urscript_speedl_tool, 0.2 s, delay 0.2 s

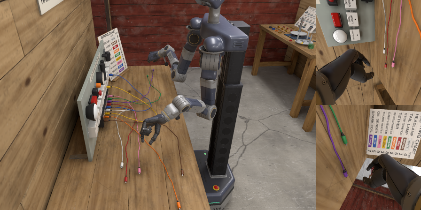R -53 816 2057, -16 64 75, -98 0 -20, 12, tips 15 27 124, 15 67 125, 6 43 74, -10 40 66, -21 39 60. L -52 762 926, -29 64 -71, 93 0 -38, 12, tips 15 -27 125, 15 -66 125, 6 -44 75, -10 -40 66, -21 -40 59. Base. Camera 1733, 0 52 85, 100 0 0

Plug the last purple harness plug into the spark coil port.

speedl(in_tool([0.078, -0.004, 0.074, 0.37, 0.03, 0.30]), a=5) # right
rq_move(222) # right
set_thumb([0.000, 0.000, 0.000]) # right
set_index([0.000, 0.000, 0.000]) # right
set_middle([0.000, 0.000, 0.000]) # right
set_ring([0.000, 0.000, 0.000]) # right
set_little([0.000, 0.000, 0.000]) # right
speedl(in_tool([0.000, 0.000, 0.000, 0.00, 0.00, 0.00]), a=5) # left
rq_move(222) # left
set_thumb([0.000, 0.000, 0.000]) # left
set_index([0.000, 0.000, 0.000]) # left
set_middle([0.000, 0.000, 0.000]) # left
set_ring([0.000, 0.000, 0.000]) # left
set_little([0.000, 0.000, 0.000]) # left
set_base([0.000, 0.000, 0.00])
